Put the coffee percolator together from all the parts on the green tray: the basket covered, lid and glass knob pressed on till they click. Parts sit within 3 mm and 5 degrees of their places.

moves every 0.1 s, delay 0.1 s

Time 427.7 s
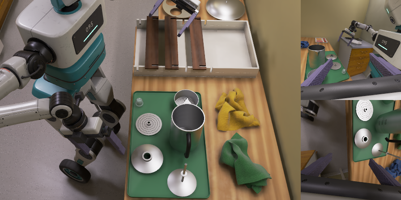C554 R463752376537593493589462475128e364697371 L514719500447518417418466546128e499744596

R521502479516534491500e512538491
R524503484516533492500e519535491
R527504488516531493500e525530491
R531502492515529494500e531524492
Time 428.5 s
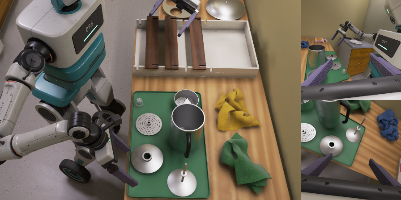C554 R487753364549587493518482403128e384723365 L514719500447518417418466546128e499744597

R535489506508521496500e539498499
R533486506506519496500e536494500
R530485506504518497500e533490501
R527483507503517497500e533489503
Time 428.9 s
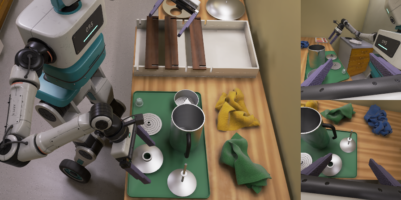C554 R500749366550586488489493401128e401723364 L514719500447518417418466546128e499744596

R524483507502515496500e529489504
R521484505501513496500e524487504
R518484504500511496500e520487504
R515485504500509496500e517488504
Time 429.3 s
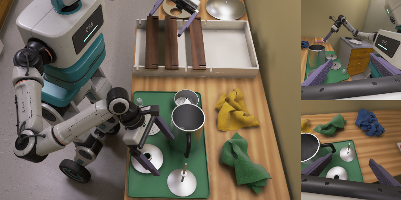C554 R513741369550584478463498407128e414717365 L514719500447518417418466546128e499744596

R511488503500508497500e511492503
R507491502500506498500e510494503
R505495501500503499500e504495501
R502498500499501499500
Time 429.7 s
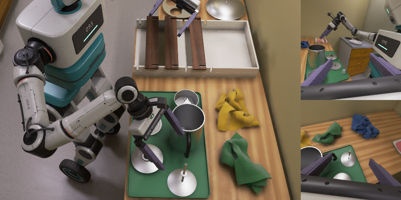C554 R518735371551582472451500413128e420713367 L514719500447518417418466546128e499744597

hold
R500500500500500500500
hold
R500500500500500500477
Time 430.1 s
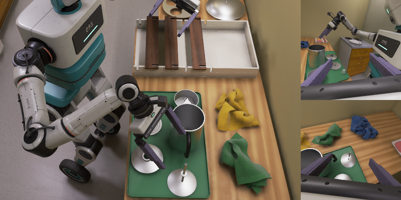C554 R519735371551581471450500413128e421712367 L514719500447518418418466546128e499744596

R503505499
R507513497500500500460
R514525494500499500460
R520536491500499500460
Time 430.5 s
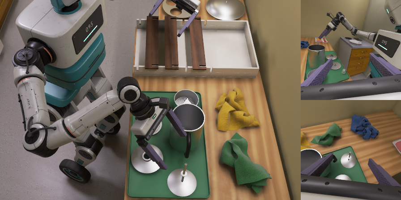C554 R520738370551581471450500413111e421713367 L514719500447518417418466546128e499744596

R521538491500500500460
R519533492500500500460
R514525493500500500469
R509518495
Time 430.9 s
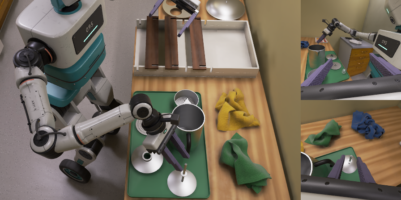C554 R529753366551581471451500413032e425719369 L514719500447518417418466546128e499744596

R504510497
R502503499
hold
R500499500500500500480
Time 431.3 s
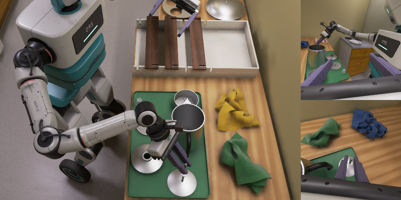C554 R531758365551581471451500413020e426721370 L514719500447518417418466546128e499744596

hold
R500500500
hold
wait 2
R500489500500499500500
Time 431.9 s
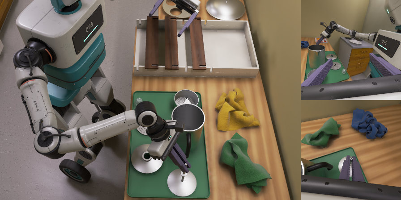C554 R531758365551581471451500413007e426721370 L514719500447518417418466546128e499744596

R500477500500497500500
R500463498500496500500
R500453496500496500500
R500448496500495500500
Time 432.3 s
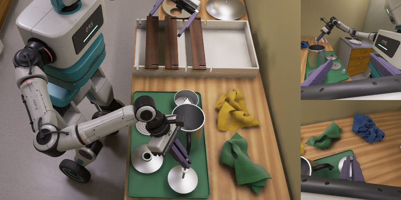C554 R531746364552581474455500411007e427718370 L514719500447518417418466546128e499744596

R500447497500495499500
R501448503500495499500
R502451513500494500500
R503459526499494500500
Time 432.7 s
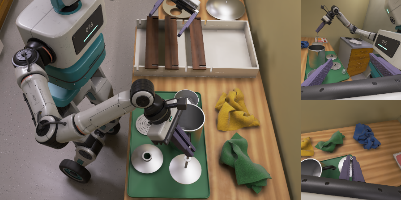C554 R532726364554581478461501408007e430708371 L514719500447518418418466546128e499744596

R504468538499495499500
R505480547500495500500
R505490551500495500500
R505497553500495500500
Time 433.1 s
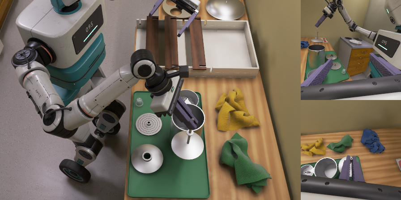C554 R533711382556581482470500405007e436700376 L514719500447518418418466546128e499744596

R505499552500495500500
R505501549501495500500
R504503544501495500500
R503506529
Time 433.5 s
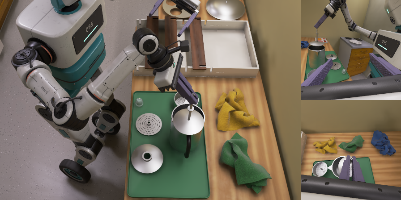C554 R536711404557581486477500403007e443699381 L514719500447518418418466546128e499744596

R501509514500498500500
R500507505
hold
hold
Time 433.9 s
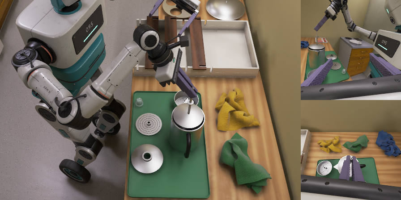C554 R536714410557581488480500402007e446700382 L514719500447518418418466546128e499744596

R501501499
R501505499
R501512499
R500519499
R500529500
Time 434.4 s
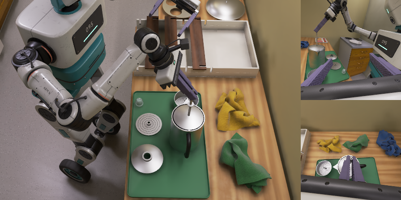C554 R536717410557581488479500402007e445701382 L514719500447518417418466546128e499744596

R500537500
R500541500
R499541500
R499541500
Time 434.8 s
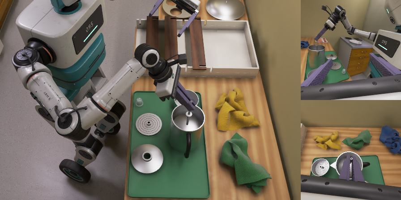C554 R536734410557581488479500402007e443710379 L514719500447518417418466546128e499744596

R500540500
R500538501
R500533500
R499524500
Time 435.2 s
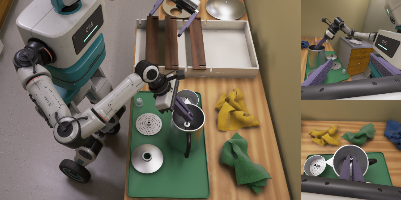C554 R536751410557581488480500402007e440719377 L514719500447518417418466546128e499744596

R499514500
R500506500
hold
R500500500
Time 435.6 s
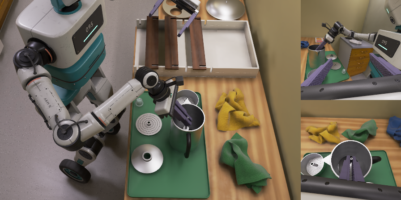C554 R536756410557581488479500402007e438722377 L514719500447518417418466546128e499744596

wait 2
R500501501
R500502501500500500519
hold
R500500500
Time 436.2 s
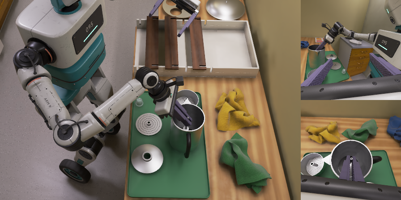C554 R536757410557581488479500402007e438723377 L514719500447518417418466546128e499744596

hold
hold
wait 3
R499490500
R499477500
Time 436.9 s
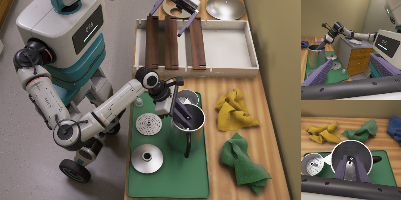C554 R536757410557581488479500402026e438723377 L514719500447518417418466546128e499744596

R498462502
R498454506500500500503
R498459520500499501500
R499469535500497502507e520477515 Le500500500
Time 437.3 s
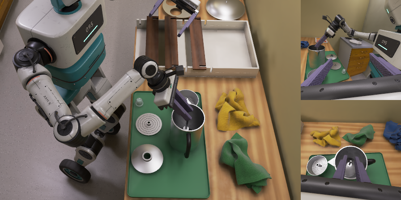C554 R535742411557581488480500402026e441716378 L514719500447518418418466546128e499744596

R501483546500495502500
R502496551500494502504
R502507552500493502500
R501514549500493502504
